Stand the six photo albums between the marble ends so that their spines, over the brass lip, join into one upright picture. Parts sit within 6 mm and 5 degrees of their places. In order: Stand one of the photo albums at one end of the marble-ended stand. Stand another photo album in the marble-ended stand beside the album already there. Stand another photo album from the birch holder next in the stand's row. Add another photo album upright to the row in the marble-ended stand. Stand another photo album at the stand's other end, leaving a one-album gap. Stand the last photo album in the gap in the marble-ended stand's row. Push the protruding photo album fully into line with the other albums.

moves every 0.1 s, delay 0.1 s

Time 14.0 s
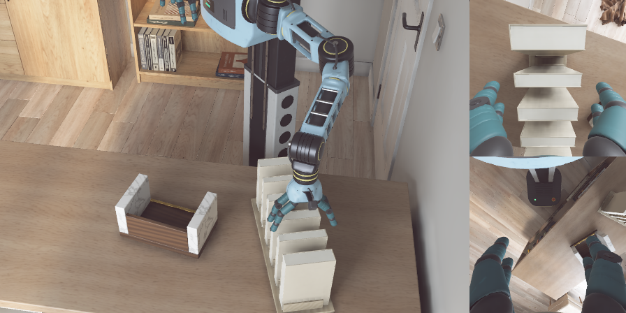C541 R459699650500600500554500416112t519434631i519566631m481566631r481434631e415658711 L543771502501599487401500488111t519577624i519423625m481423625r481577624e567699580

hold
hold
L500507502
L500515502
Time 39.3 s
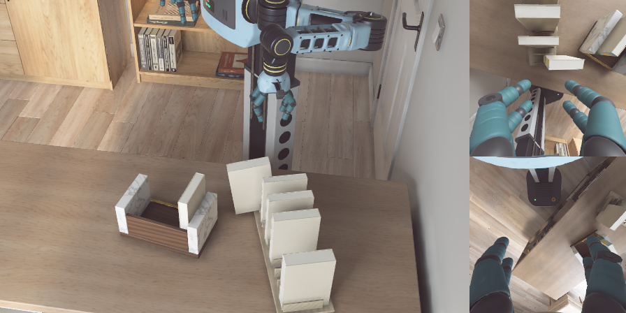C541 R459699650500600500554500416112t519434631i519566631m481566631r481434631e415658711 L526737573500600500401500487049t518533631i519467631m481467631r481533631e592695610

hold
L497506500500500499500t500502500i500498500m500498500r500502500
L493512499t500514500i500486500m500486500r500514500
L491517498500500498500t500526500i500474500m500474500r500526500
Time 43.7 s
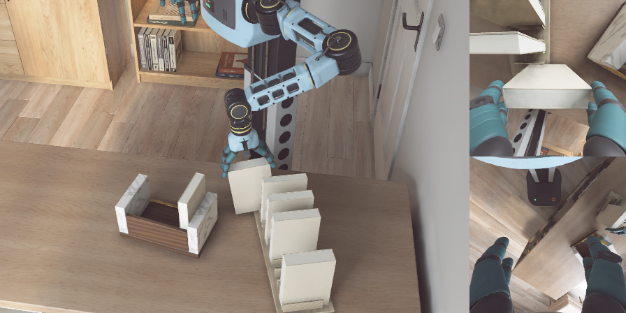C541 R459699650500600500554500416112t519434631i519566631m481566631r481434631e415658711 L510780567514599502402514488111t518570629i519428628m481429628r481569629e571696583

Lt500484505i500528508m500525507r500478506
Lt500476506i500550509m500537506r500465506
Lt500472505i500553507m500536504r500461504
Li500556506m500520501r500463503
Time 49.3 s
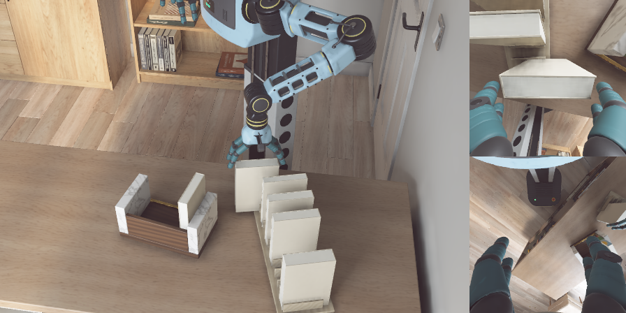C541 R459699650500600500554500416112t519434631i519566631m481566631r481434631e415658711 L516780572501600500400501490111t519577625i519423625m481423624r481577624e581691593

hold
Lt500493504i500508504m500507504r500495503
Lt500487506i500514506m500513506r500489506
Lt500487506m500513506r500489507
Lt500499501i500499500m500511504r500490505
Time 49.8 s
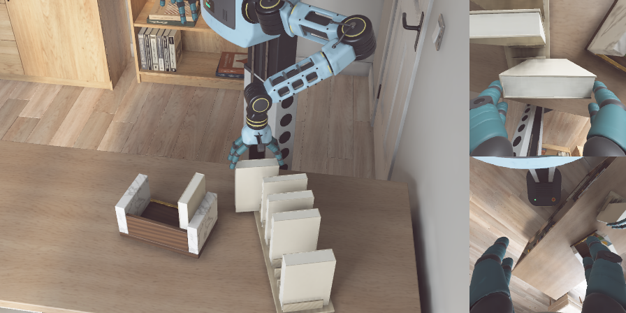C541 R459699650500600500554500416112t519434631i519566631m481566631r481434631e415658711 L516780572500600500400500490111t519570628i519429628m481432629r481569629e581691593

Lt500502499m500511502r500490502
Lm500514501r500488501
Lm500512500r500488500
Lm500511500r500489500
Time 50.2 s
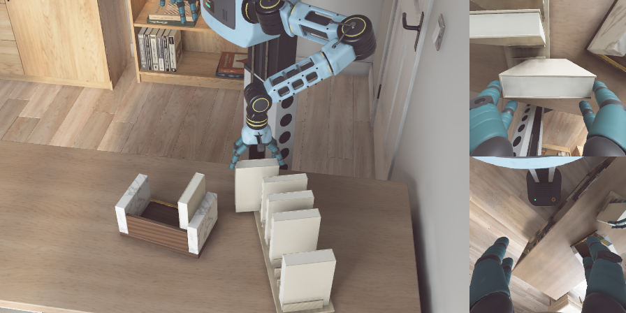C541 R459699650500600500554500416112t519434631i519566631m481566631r481434631e415658711 L516780572500600500400500490111t519572627i519427627m481446631r481556632e581691593

Lm500511500r500489500
Lm500511500r500489500
Lm500511500r500489500
Lm500511500r500489500
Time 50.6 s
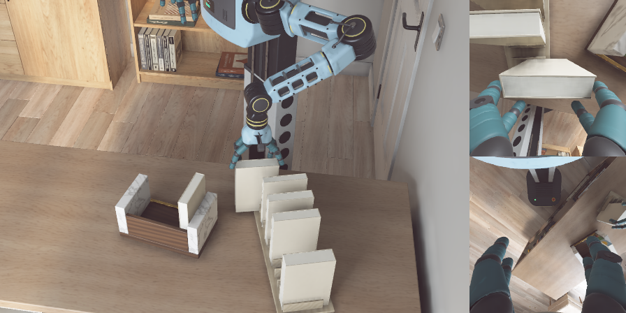C541 R459699650500600500554500416112t519434631i519566631m481566631r481434631e415658711 L516780572501600500400501490111t519572627i519427627m481459631r481544632e581691593

Lm500504500r500489500
Lm500505500r500496500
Lr500495500
Lt500491504i500517506m500515498r500487498
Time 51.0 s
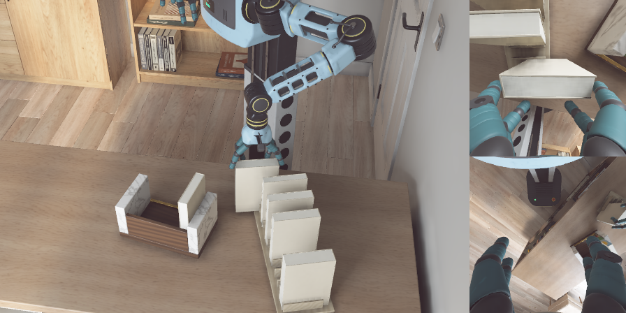C541 R459699650500600500554500416112t519434631i519566631m481566631r481434631e415658711 L516780572501600500400501490111t519572627i519427627m481465631r481536632e581691593

Lt500480506i500534508m500529492r500471492
Lt500470507i500548507m500538485r500462485
Lm500528487r500472487
Lt500468507i500550506m500517492r500484492
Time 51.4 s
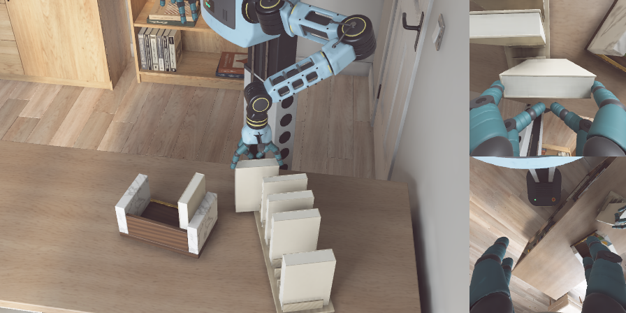C541 R459699650500600500554500416112t519434631i519566631m481566631r481434631e415658711 L516780572500600500400500490111t519569629i519430629m481494623r481507624e581691593

Lm500509496r500491496
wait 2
L501499501
L501498501
L500496501
L500494502
L500493502
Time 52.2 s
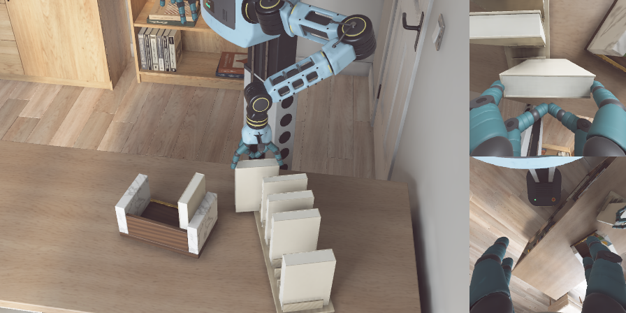C541 R459699649500600500554500416112t519434631i519566631m481566631r481434631e415658711 L516779572500600500400500490111t519568629i519430629m481495624r481506624e581691593

L500493502499500500500
hold
hold
L501496501
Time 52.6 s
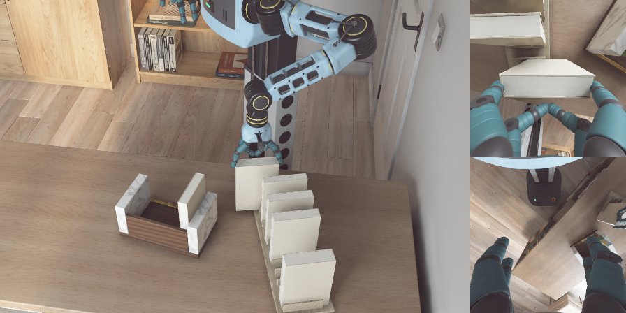C541 R459699650500600500554500416112t519434631i519566631m481566631r481434631e415658711 L516778572500600500400500490111t519568629i519430629m481495624r481506624e582690594

L501496501
hold
hold
hold
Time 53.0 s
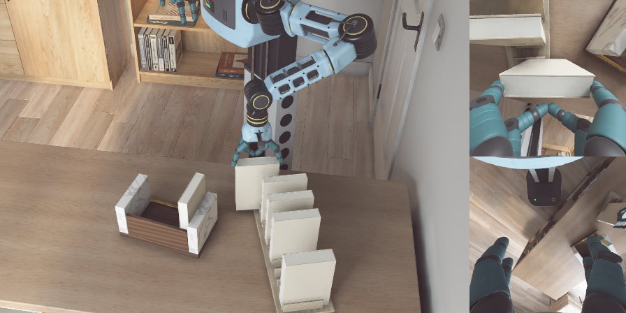C541 R459699649500600500554500416112t519434631i519566631m481566631r481434631e415658711 L516777572500600500400500490111t519568629i519430629m481495624r481506624e582690594

Lt500472507i500548507m500507497r500493497
Lt500474506i500546507m500506497r500494497
Lt500475506i500544507m500505498r500495498
Lt500475506i500542507m500504498r500496498
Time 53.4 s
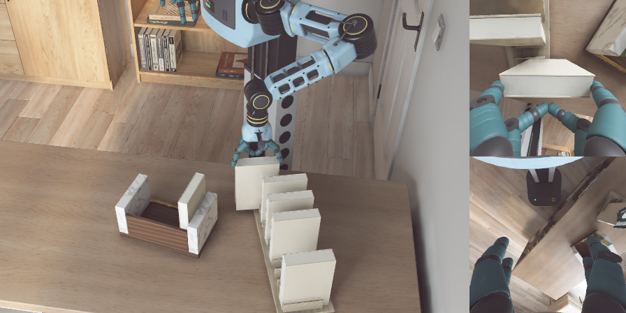C541 R459699650500600500554500416112t519434631i519566631m481566631r481434631e415658711 L516777572500600500400500490111t519568629i519430629m481494624r481506624e582690594

Lt500476506
Li500541508m500503499r500497499
hold
Lt500477506i500540508
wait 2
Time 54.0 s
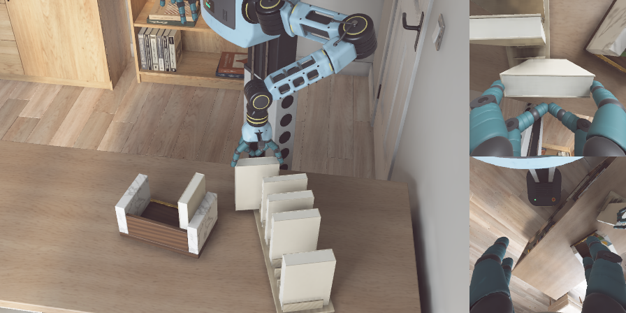C541 R459699650500600500554500416112t519434631i519566631m481566631r481434631e415658711 L516777572501600500400501490111t519567630i519431630m481494625r481507625e582690594

Lt500473505i500548505m500509495r500491495
Lt500475505i500549505
L500503501t500472500i500549498m500515492r500485492
L501503500t500473499i500545495m500517491r500483491e503504503
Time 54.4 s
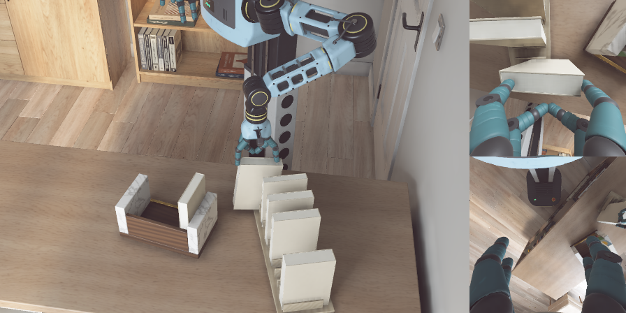C541 R459699650500600500554500416112t519434631i519566631m481566631r481434631e415658711 L516775572502600499401502490094t519555633i519444634m481494624r481506624e582690594

L502499501t500473499i500543494m500517491r500482491
L502495501t500475497i500539492m500520489r500479489
L502489502t500475495i500534490m500524487r500476487
L502484502t500478494i500525491m500526487r500475487
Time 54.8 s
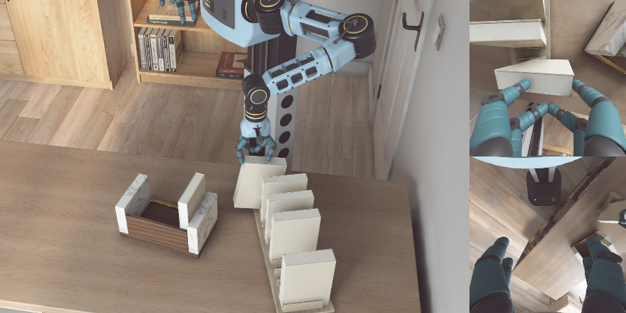C541 R459699650500600500554500416112t519434631i519566631m481566631r481434631e416658711 L516773572502600499401502490045t519537633i519475631m481495626r481505626e583691595

L501480502t500484495i500512495m500528490r500473490
L501476502t500496499i500497501m500522494r500477494
L500479502t500512503i500476506m500480503r500519503
L500483503t500515504i500475507m500472500r500527500
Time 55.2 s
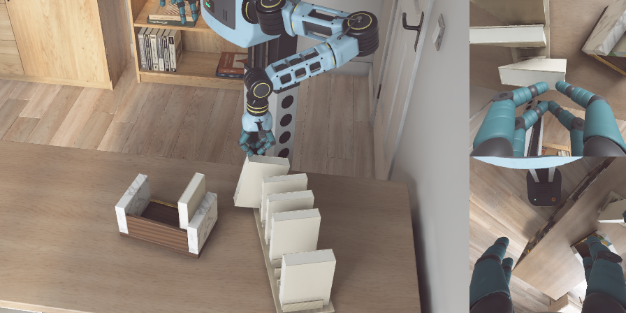C541 R459699649500600500554500416112t519434631i519566631m481566631r481434631e415658711 L516766572501600499401501490013t519519628i519490626m481495632r481506632e585690598

L500490502t500511502i500480504m500473499
Lr500517499
Li500496500
hold
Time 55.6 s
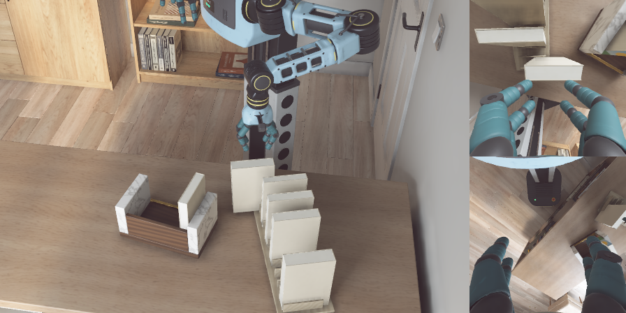C541 R459699650500600500554500416112t519434631i519566631m481566631r481434631e415658711 L516763572500600500400500490048t519532631i519468631m481470631r481530632e585690599

hold
L500500501500504500500t500502500i500498500m500497500r500503500
L500500501500509500500m500498500
L500502500500516500500r500502500
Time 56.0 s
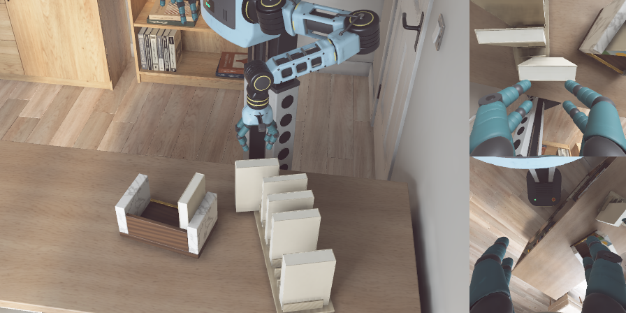C541 R459699650500600500554500416112t519434631i519566631m481566631r481434631e415658711 L516763572500600500400500492050t519533631i519467631m481466631r481534631e585690599

L500503499500523500500
L500504498500529500500
L500504498500533500500
L500504497500535500500e498503497
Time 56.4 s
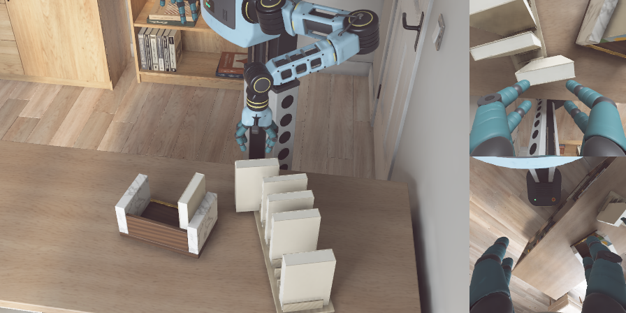C541 R459699650500600500554500416112t519434631i519566631m481566631r481434631e415658711 L516764571501600500402501521052t519534631i519466631m481466631r481535631e584689598

L499504497500536500500
L499505497500536500500
L499505497500536501500
L500505498500536501500
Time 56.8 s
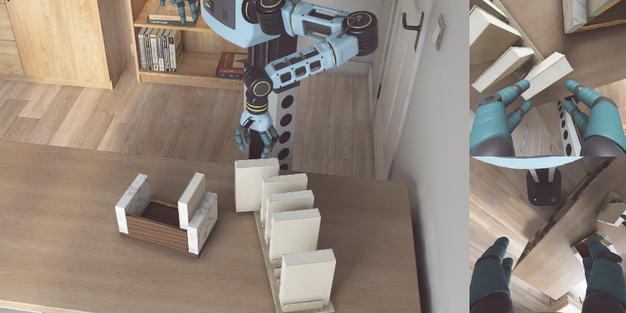C541 R459699650500600500554500416112t519434631i519566631m481566631r481434631e416658711 L516766570501600500420500560052t519534631i519466631m481466631r481535631e584690596

L500504498500536500500
L500504497499536500500
L499504497499535500500e497503496
L499504498500533500500
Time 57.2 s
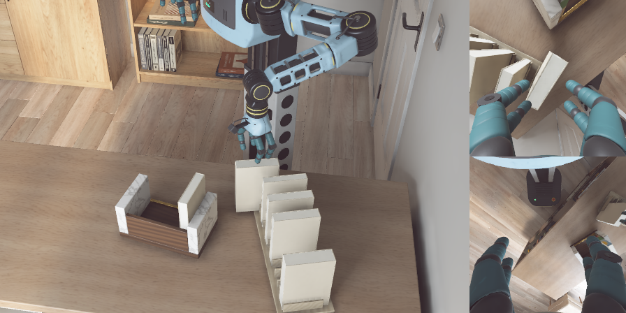C541 R459699650500600500554500416112t519434631i519566631m481566631r481434631e415658711 L515768568500600500453500588052t519534631i519466631m481466631r481535631e583689595

L499503499500528500500
L500502499500520500500
L500501500500512500500
L501500500500507500500
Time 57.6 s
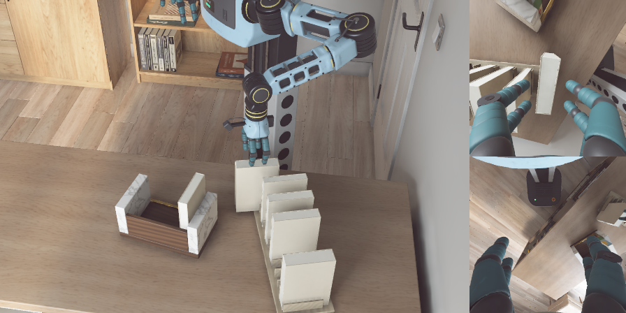C541 R459699650500600500554500416112t519434631i519566631m481566631r481434631e415658711 L515769567500600500483500599052t519534631i519466631m481466631r481535631e582690595

L501500501
L501500501500502500500
L500500502500502500500
hold
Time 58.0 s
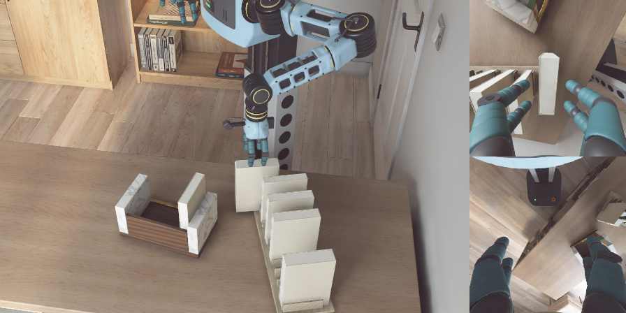C541 R459699650500600500554500416112t519434631i519566631m481566631r481434631e415658711 L515770567500600500488500599052t519534631i519466631m481466631r481535631e582690594

hold
L500499501500501500500
hold
hold
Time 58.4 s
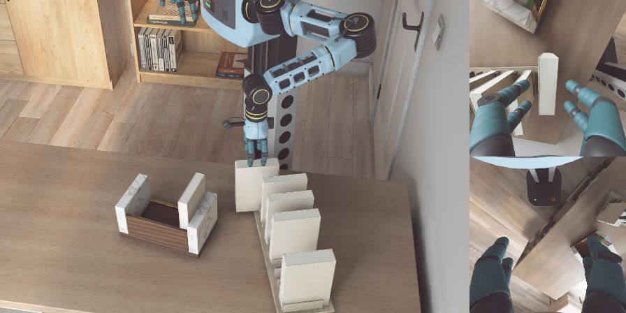C541 R459699650500600500554500416112t519434631i519566631m481566631r481434631e415658711 L515770567500600500489500599052t519534631i519466631m481466631r481535631e582690594

hold
L504506502499501501500
L507514503499502501500
L507520503
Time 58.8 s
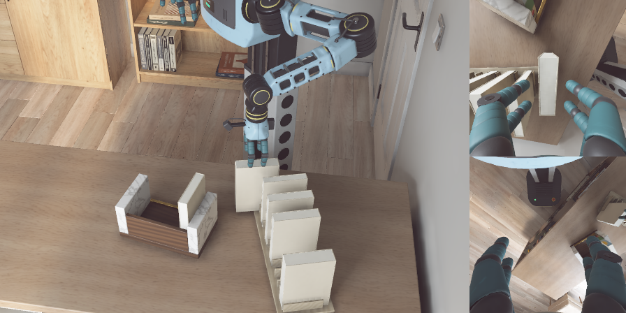C541 R459699650500600500554500416112t519434631i519566631m481566631r481434631e415658711 L516772567500600500491500600052t519534631i519466631m481466631r481535631e582689595

L504522502500501500500
L501517501
L500512501
hold
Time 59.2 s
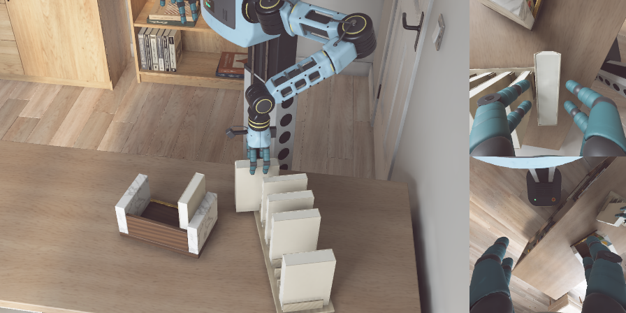C541 R459699649500600500554500416112t519434631i519566631m481566631r481434631e415658711 L517778567500600500491500600052t519534631i519466631m481466631r481535631e581690593

hold
L501500502
Lt500494500i500506500m500506500r500494500
Lt500488500i500512500m500512500r500488500
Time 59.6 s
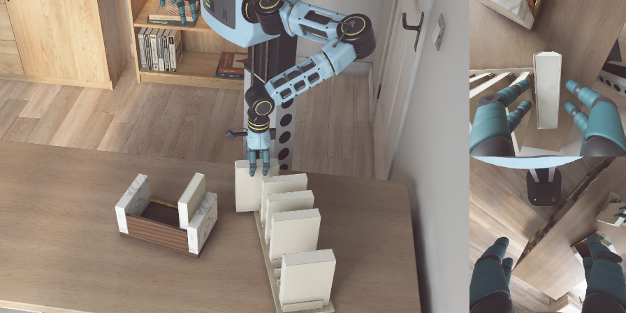C541 R459699650500600500554500416112t519434631i519566631m481566631r481434631e415658711 L517779567500600500491500600051t519533631i519466631m481466631r481534631e581690593

Lt500488500i500512500m500512500r500488500
Lt500488500i500512500m500512500r500487500
Lt500492500i500509500m500509500r500490500
Lt500491497i500514496m500514496r500486496
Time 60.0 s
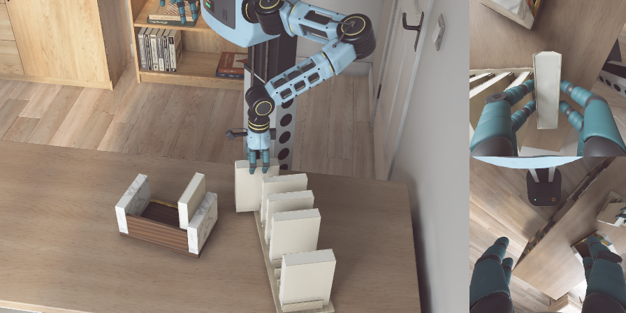C541 R459699650500600500554500416112t519434631i519566631m481566631r481434631e415658711 L517779567500600500491500600031t519523632i519475632m481476632r481523632e581690593

Lt500483492i500529487m500528487r500473487
Lt500476488i500538479m500538479r500464480
Li500537480m500536480
Li500536481m500535481
